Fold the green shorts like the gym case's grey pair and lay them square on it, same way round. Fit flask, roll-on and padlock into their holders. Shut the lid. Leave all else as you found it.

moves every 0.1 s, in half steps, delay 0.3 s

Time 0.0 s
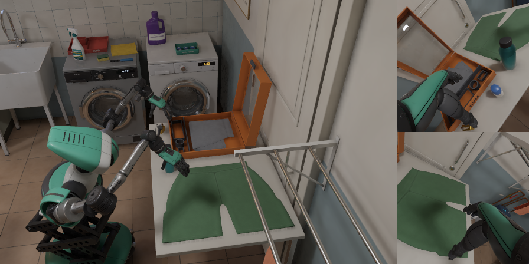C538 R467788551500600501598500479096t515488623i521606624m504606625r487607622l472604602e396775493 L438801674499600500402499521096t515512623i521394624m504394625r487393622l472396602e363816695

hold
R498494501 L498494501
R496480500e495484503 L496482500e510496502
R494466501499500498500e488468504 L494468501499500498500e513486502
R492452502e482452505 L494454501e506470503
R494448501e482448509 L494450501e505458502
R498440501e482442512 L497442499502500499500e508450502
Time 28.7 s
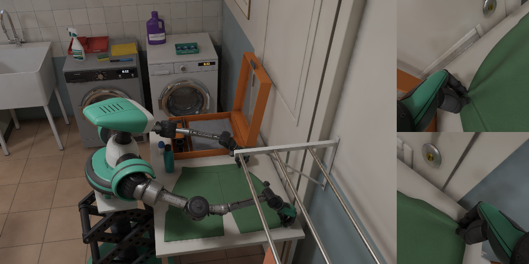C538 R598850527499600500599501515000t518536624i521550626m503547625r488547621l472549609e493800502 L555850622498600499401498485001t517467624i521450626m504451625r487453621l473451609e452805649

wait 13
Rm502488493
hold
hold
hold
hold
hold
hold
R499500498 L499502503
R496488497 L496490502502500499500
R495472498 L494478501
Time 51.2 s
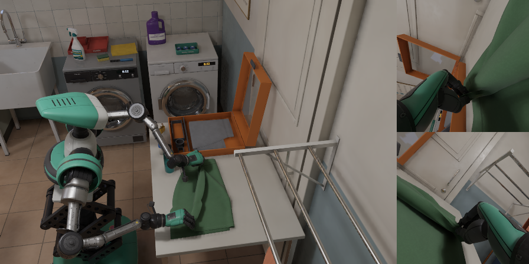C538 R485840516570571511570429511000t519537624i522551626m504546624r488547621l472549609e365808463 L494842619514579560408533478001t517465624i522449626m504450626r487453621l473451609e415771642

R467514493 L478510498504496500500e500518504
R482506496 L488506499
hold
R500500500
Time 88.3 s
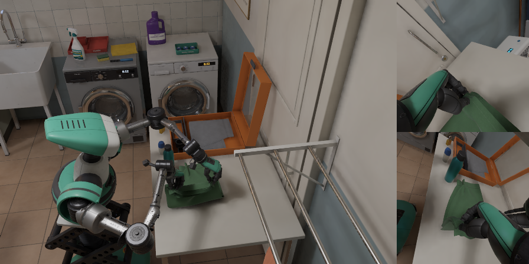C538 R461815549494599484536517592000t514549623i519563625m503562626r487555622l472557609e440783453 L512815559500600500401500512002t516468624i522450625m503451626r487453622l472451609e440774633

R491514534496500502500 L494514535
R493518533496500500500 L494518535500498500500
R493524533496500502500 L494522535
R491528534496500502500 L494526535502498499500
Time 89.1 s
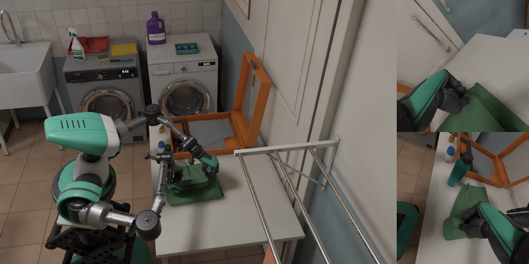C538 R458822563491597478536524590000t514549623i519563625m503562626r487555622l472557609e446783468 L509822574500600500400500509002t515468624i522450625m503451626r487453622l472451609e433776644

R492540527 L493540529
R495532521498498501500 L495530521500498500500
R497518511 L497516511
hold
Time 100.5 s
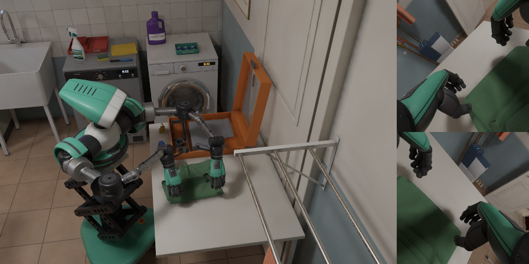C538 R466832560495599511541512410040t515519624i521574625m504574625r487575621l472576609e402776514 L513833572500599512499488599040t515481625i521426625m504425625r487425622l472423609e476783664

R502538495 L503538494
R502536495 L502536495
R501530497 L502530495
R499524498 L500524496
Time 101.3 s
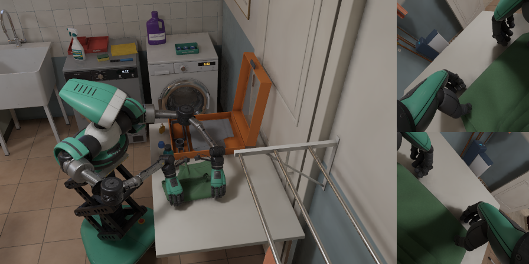C538 R467847558495599511541512410040t515519624i521574625m504574625r487575621l472576609e402784513 L514847569500599512499488599040t515481625i521426625m504425625r487425622l472423609e476789660

hold
R500502500 L500502500
R501506502 L500506500
R499508503 L498508501
R498506501 L499508503
R498506501 L499508503
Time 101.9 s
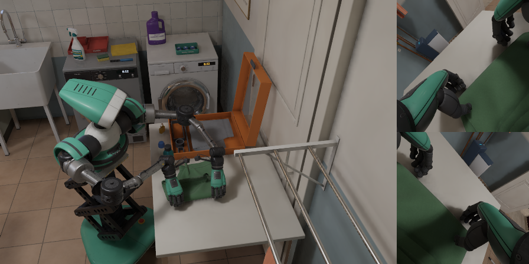C538 R467847558495599511541512410040t515519624i521574625m504574625r487575621l472576609e402784513 L514847569500599512499488599040t515481625i521426625m504425625r487425622l472423609e476789660

R498506501 L501506502
R499506503 L500506500
R500506500 L500508500
R500506500 L499508503
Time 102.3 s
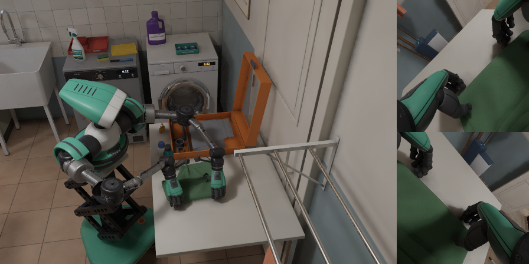C538 R467849558495599511541512410040t515519624i521574625m504574625r487575621l472576609e402785513 L514849570500599512499488599040t515481625i521426625m504425625r487425622l472423609e476790660

L499508503
hold
R500506500t499500501 Lt501501500
hold
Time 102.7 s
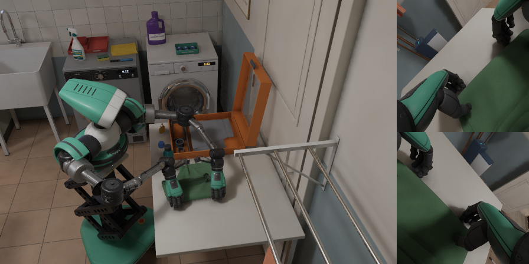C538 R467849559495599511541512410040t515519624i521574625m504574625r487575621l472576609e402786514 L514850570500599512499488599040t514480624i521426625m504425625r487425622l472423609e476790660

L501508502
R498506501 Lt502501500
hold
Rt500499500i501501500 Lt502501500
hold
Rt500503500i500498500m500497500r500497500l501497500 Lt501499500i500502500m500502500r500503500l500502500
R500506500501500502500t500505500i500496500m500495500r500495500l501494500 L501508502503500501500t501496500i500504500m500504500r500505500l500504500
R500506500504500503500t500505500m500495500 L500508500504500500500m500504500r500505500l500505500
R501506497506500503500t500506500i500496500m500495500r500495500l500495500 L500508500506500499500i500504500m500504500r500505500l500505500
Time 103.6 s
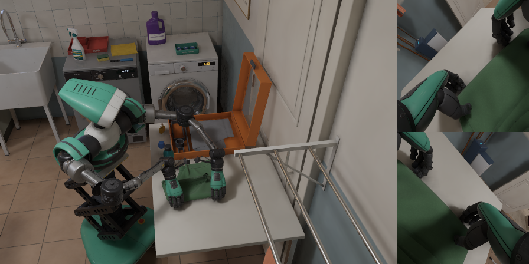C538 R467850559496599511541512410039t515520625i521574625m504574625r487575621l472576609e402786514 L514850570500599512499488599040t514481624i521426625m504425625r487425622l472423609e475790660

R501506497506500503500t500506499i500496500m500495500r500495500l500495500 L500508500507500501500t501496500i500504500m500504500r500505500l500505500
R501506497505500504500t500507499i500496500m500495500r500495500l500495500 L501508502507500501500i500504500m500504500r500506500l500505500
R499506498505500504500t500507499i500496500m500495500r500495500l500495500 L501508502507500501500t500496500i500504500m500504500r500506500l500505500
R500508500506500503500i500496500m500495500r500495500l500495500 L501508502507500501500t500495500i500504500m500504500r500506500l501506500
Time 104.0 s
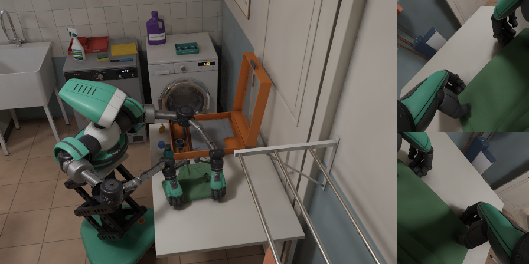C538 R467849559494599515541516410031t515523625i521570625m504568625r487568621l473569609e401786513 L514850570500599515499485599034t515479624i521430625m504431625r487432622l472430609e476790659

R500508500506500503500t500505500i500496500m500495500r500495500l500495500 L500508500509500500500i500504500m500504500r500506500l501506500
R501508497506500503500t500506500i500497501m500495500r500495500l500495500 L500510500509500500500t500494500m500504500r500506500l500506500
R499506498506500503500t500507500i500497501m500494500r500495500l500495500 L501508502507500501500t501494500i500503500m500504500r500506500l500506500
R500508500505500504500t500506499i500496500m500494499r500495500l500495500 L501508502507500501500t501493500i500503501m500504501r500506500l500506500
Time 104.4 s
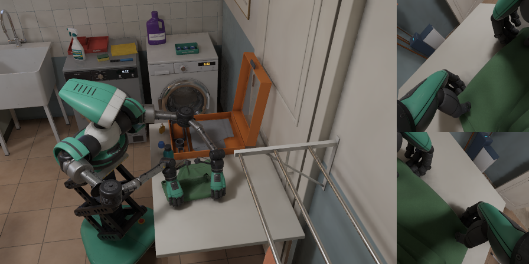C538 R467850559492598519540520411021t515526625i521564625m504561625r487562621l473562609e401787512 L514850570500598519499481598027t514477624i521435625m504436625r487440622l472437609e476789657

R498508501505498504500t500502499i500494500m500494499r500495500l500495500 L501508502507500501500t501492500m500505501r500506500l500506500
Rt500502499i500494500m500493499r500495500l500495500 L501510502t500492500i500504501m500505500r500506499l500506500
Ri500494500r500495500l500495500 Lt500491499i500505500m500507499r500505499l500506500
R499506503501500502500i500494499m500494499r500495500l500495500 Lt500496499i500506500m500507499
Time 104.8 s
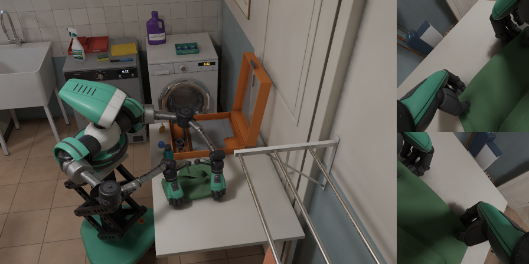C538 R467850558490597522540524412015t515528625i521560625m504556626r487555622l472556609e400787511 L514850569500597524499476597019t515473625i521439625m504440626r487447622l472444610e476789654

Ri500493499m500494499r500495500 L501510506i500507499m500507499
R499506503 Li500507499m500507499
R499506503i499494499 L502508504i500507499m501507499
Rt501515497i499495498m501496498
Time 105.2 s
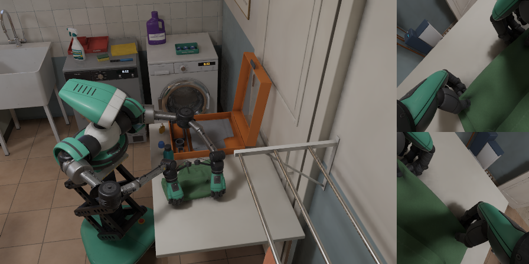C538 R467850558490597523540526412012t515526625i522554626m504551626r487549622l472550609e399787511 L514850569500597525499475597012t515472626i521443626m503446626r487452622l472451610e476789653

Rt503533489i498486493m501491495 Lt501475493i499510496m501507496
Rt505547478i498478488m502487492 Lt504458483i498519491m501511494
Rt506548473i498475486m502485491 Lt506449472i498525486m501514491
Rt507547474i498475487 Lm501515491
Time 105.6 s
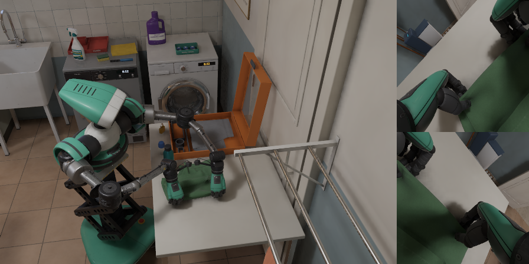C538 R467850558490597524540526412008t515527625i521551626m504549626r487547622l472549609e400788511 L514850569500597525499475597009t516473626i521448626m504450627r487452621l472451610e476789653

Li497526486m501516491
Ri497473486m503484491 L502506504i498527486m501517490
Rt506547474 Lt506454473
Li497528485
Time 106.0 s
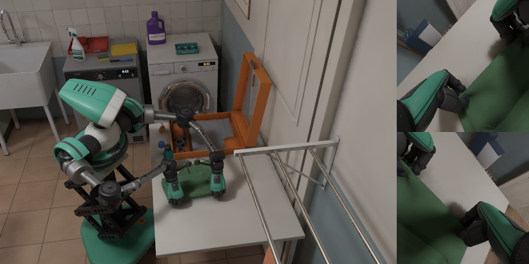C538 R467850559490597524540526412003t515532624i521551626m503550626r487547622l472549609e400788511 L514850569500597525499475597002t516465624i521448626m504449627r487452622l472451610e476789653

R498500501i496472485 L502500504
R498492501497500499500t507547473 L502494504
R499484503 L503482505
R500474504496500500500 L503472505497500499500
R500470504496500500500 L501466506495500498500
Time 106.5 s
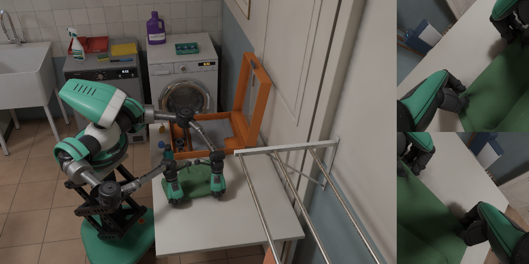C538 R467849559490597524540526412003t515533624i522551626m503550627r487547622l472549609e400788511 L514850570500597525499475597002t516465624i521447626m503449627r487452622l472451610e476789653

R498468505495500498500 L501466506
R498468505495500498500 L501468506496500500500i497528485
R499468507495500498500 L502468508494500501500
R498470510494500497500 L501468511493500499500
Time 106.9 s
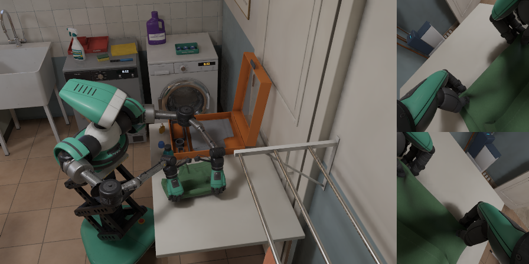C538 R467844559490597521540523411003t515533624i522551626m503550627r487547622l472549609e400785512 L514844571500597523499477597002t516465624i521448626m503449627r487452622l472451610e476787656

R498470513494498497500 L499468512493502499500
R498470513494498497500 L499468512493500499500
R497470511493500499500e508478511 L498468513494500501500
R496470514492500498500e508476511 L499468514494500501500
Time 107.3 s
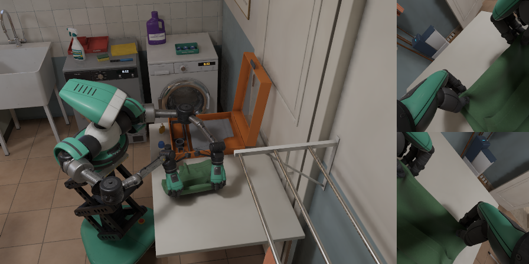C538 R467838561493598517541518410003t515533624i522551626m503550627r487547622l472549609e402782513 L514838572500598519499481598002t516465624i521448626m503449627r487452622l472451610e476785659

R497470515494500497500e506468511 L499468514493500499500
R496474514496500497500e507468512 L499474514493500499500
R497478511497500499500e507472512 L497478511
R497488506497500499500e504482507 L497490506498500501500
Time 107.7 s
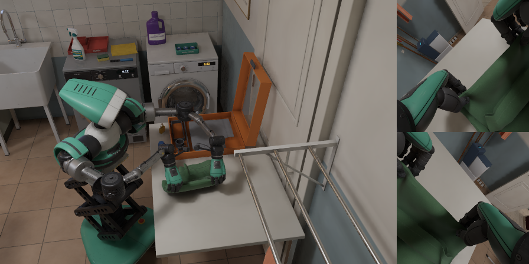C538 R466832564495599511542513410002t515533624i522551626m503550627r487547622l472549609e403778515 L514832574500599514499486599002t516465624i521448626m503449627r487452622l472451610e476784664

hold
L500498500
hold
hold
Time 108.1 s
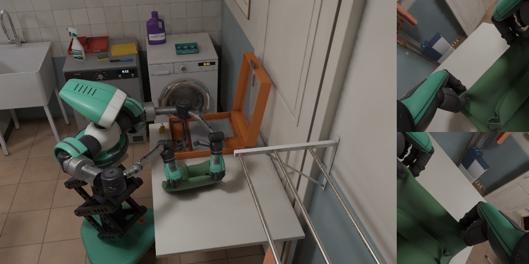C538 R466828565496600509541510410002t515533624i522551626m503550627r487547622l472549609e404773517 L513828576500599511499489599002t516465624i521448626m503449627r487452622l472451610e475783668

hold
hold
hold
hold
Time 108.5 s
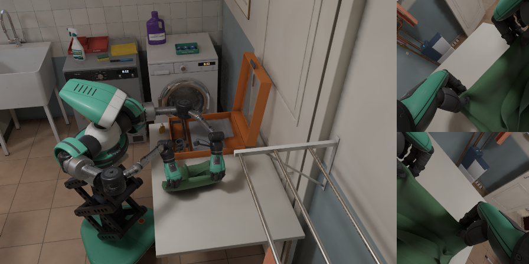C538 R466828565496599509541510410002t515533624i522551626m503550627r487547622l472549609e404772517 L513828576500599511499489599002t516465624i521448626m503449627r487452622l472451610e475783668

hold
hold
hold
hold
